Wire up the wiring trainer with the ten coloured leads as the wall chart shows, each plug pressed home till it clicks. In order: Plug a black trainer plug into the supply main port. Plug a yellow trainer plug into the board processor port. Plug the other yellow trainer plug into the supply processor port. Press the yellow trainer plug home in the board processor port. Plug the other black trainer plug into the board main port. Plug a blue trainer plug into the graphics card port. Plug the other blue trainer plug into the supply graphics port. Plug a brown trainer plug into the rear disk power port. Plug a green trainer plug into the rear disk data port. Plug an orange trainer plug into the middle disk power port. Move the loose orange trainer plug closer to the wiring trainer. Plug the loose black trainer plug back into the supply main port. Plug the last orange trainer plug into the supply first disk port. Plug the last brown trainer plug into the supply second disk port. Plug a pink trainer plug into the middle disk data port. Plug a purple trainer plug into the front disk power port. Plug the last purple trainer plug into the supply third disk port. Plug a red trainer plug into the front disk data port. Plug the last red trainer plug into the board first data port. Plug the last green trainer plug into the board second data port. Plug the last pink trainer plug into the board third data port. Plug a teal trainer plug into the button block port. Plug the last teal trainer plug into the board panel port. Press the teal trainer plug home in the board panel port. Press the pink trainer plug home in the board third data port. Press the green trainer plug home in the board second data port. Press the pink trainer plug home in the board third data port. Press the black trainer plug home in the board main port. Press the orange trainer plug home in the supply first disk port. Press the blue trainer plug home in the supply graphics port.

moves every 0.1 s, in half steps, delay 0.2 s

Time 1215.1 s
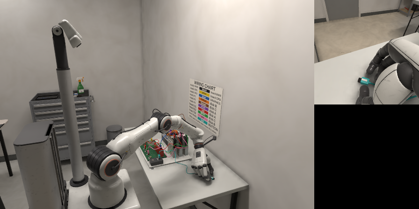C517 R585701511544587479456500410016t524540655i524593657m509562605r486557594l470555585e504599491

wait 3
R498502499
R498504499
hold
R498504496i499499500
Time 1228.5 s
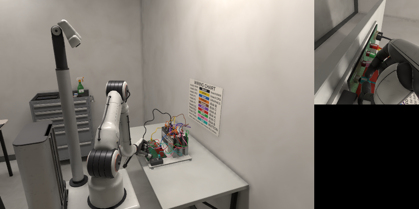C517 R488692567579553531464500593001t523550654i526581657m509564589r485561579l468559572e449554491

R505516494
hold
hold
R504504495
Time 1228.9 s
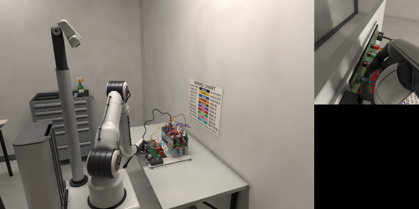C517 R488693567579553531464500593001t523550654i526581657m509564589r485561579l468559572e450555492

R502502497497500498500
R502500497
hold
hold
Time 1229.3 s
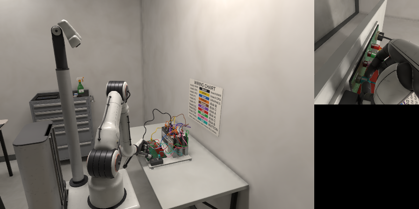C517 R488693567580553530464501593001t524550654i526581657m509564589r485561579l468559572e449555492

R501500498t502513494i503487493
R500498497t501504498i501495498
Rt500499500i500501500
R500498497t500498500
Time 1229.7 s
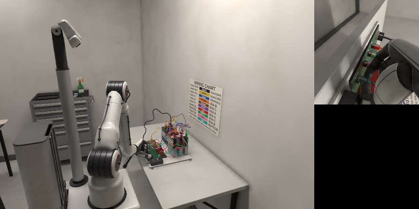C517 R488693567580552530464501593001t524550654i526581657m509564589r485561579l468559572e449555491

R498496499t500498500i500502500
R497494498t500498500i499502500
R494490495
R488486493i499502500m500499502r500499501l500499501
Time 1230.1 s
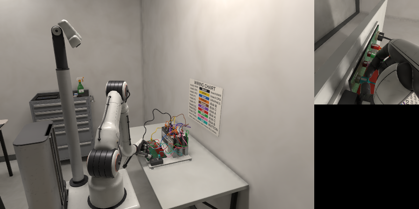C517 R487692567580552530464502593005t524547654i526583657m509564589r485561579l468559572e449554491

R482480491t500501500i500502499m500499508r500498506l501498505
R477478490m500499508r500498505l501498504
R474472487i500501500m500500509r500498509l502498507
R474470487m500500503r500500506l501499505
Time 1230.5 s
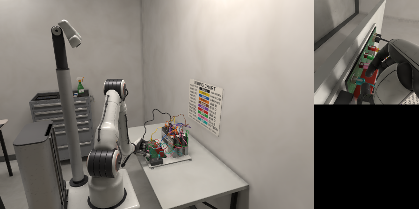C517 R484689566580552530464501593006t524547654i525586656m509563594r485559583l468557575e447552489

R482478491m500500503r500500505l501500504
Rt500500501m500500503r500500503l501500502
Rl501500502
Rm500500503r500499502l500500502
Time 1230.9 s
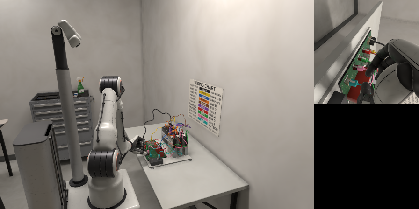C517 R480684564580552530464501593006t524547654i525587657m509562599r485559590l469556581e444548484

Rm500500503r500499502l500500502
hold
Rt506502501i499504502m500500503
Rt534518502i497528511m499499520r500499510l501500502
Rt559542491i500574508m496539564r498510545l499500523
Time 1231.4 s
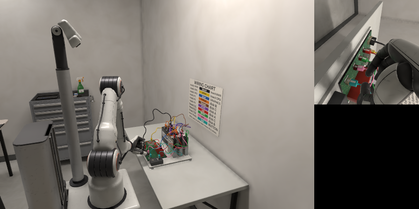C517 R480685564580552530464502593006t524547655i525587657m509562604r486557593l469556584e444548484

Rt559563472i511600484m494613563r492567575l490530557
Rt530572456i513580471m498643521r490630546l474590552
Rt495562457i512540474m501613473r492627501l474609514
Rt485535474i506514487r499573474l483577484
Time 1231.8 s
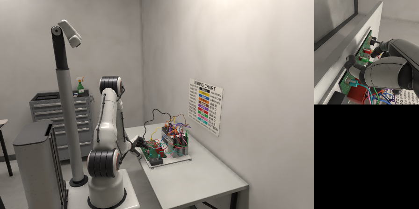C517 R480685564580552530464501593038t592599640i529679658m504638680r479594663l467569630e444548484

Rt488513490i501499501m501513488r500521485l497527484
Rt498489509i491468527m500470521r501491507l500503498
Rt494469519i485422543m499402529r503435524l503476514
Rt479449518i490385532m502359483r508376495l515417510
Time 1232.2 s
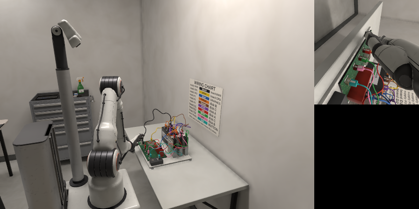C517 R480685564580552530464501593042t582646605i537702639m506716646r476697647l443665629e444548484

Rt460439502i497401509m503388440r509382441l523395470
Rt461449491i501444496m505449439r506433430l519424445
Rt475469492l512475453
Rt488487495i500499500l504497481
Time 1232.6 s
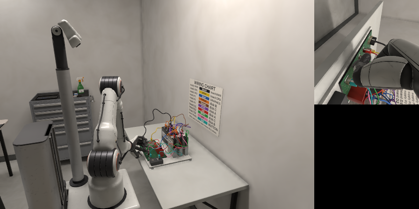C517 R480685564580552530464502593000t550586623i524575679m508565626r485561622l460563622e443548484

Rt493496496i500499499m500499497r500501493l501499492
R499494502498500506500t498498498m500500494r500501494l500501494
R496488505495500516500t498499498l500501496
R495480509493502528500t498500498i500502501
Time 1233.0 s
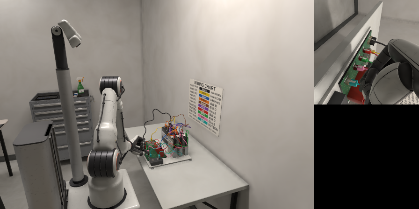C517 R480685564580553530464502593000t533563617i524568677m509561610r486557597l468554587e444548484

R494478511491502534500t498501498i500502501
R494480511490502535500t498501499
R497484510491502531500
R499486507494500521500
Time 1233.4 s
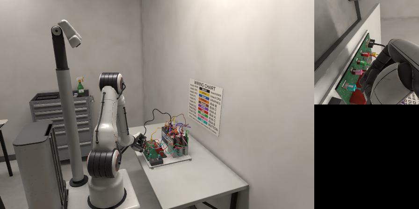C517 R478682566570567526465500594000t531562615i525567677m509562606r486557594l468555585e446542476

R501490506497500513500
R499494502
R500496500500500503500
hold
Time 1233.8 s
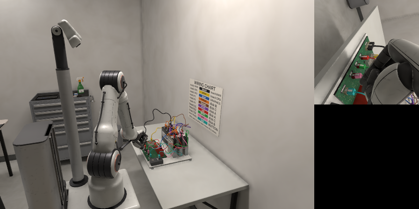C517 R477681567558579521466500594000t530562614i525568677m509562606r486557594l468555585e449539470

hold
R510508500
R520518501
R524522499
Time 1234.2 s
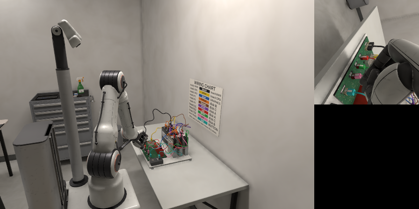C517 R477680568557579521465500594000t530562614i525568677m509562606r486557594l468555585e449539470

R519518495
R512514497
R507512498
R504508498
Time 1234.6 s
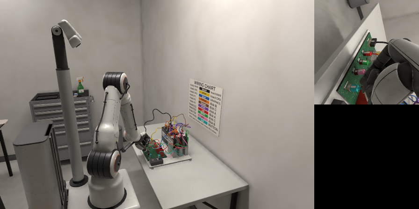C517 R482685568557579521465500594000t530562614i525568677m509562606r486557594l468555585e451541474

R502506497
R500504497
R500504497
R501504496
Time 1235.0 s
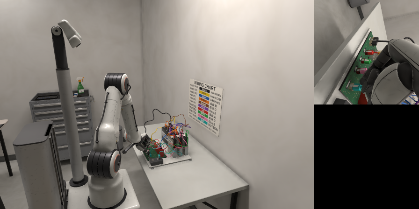C517 R482687568557579522465500594000t530562614i525568677m509562606r486557594l468555585e452542476

hold
R504504495
R504504495i499499500
R504504495
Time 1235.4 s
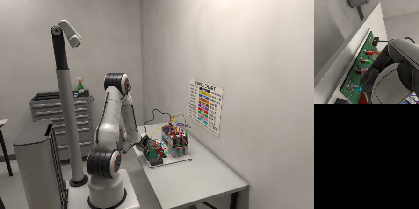C517 R482687568557579522465499594000t530562614i525568677m509562606r486557594l468555585e452543476

hold
R504500495
R501496496
R501492496
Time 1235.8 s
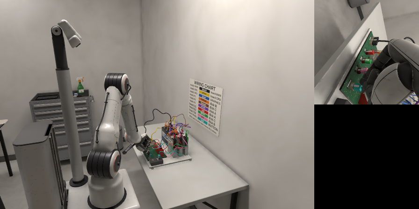C517 R483687568558579522465499594000t530562614i525567677m509562606r486557594l468555585e452543476

R500490497
Ri499502500
R500496500i500502501
Ri500502501
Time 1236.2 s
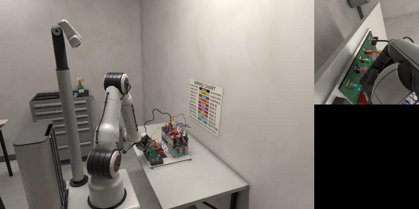C517 R483686567557579522465500594000t530562614i525566676m509562606r486557594l468555585e452542475

hold
R498496499
R494490498
R489482501
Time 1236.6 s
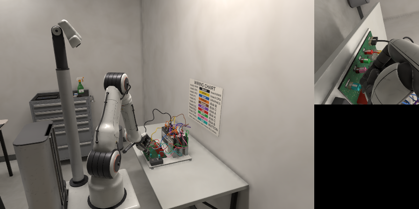C517 R483686567557579521465500594000t530562614i525568677m509562606r486557594l468555585e452542475

R478478515
R469480532
R466484542
R471486546
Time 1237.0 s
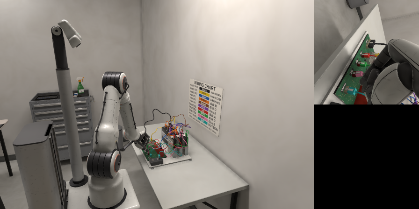C517 R479683570557579522465500594000t530562614i525568677m509562606r486557594l468555585e451541473

R479490537
R484494526
R492494514
R497496508
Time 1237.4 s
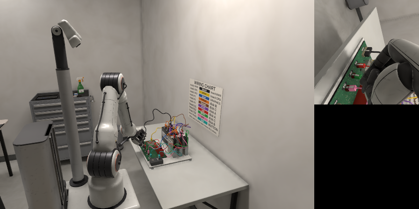C517 R473681578558579521466500594000t530562614i525568677m509562606r486557594l468555585e447542476

R499498502
hold
hold
hold
R510510500
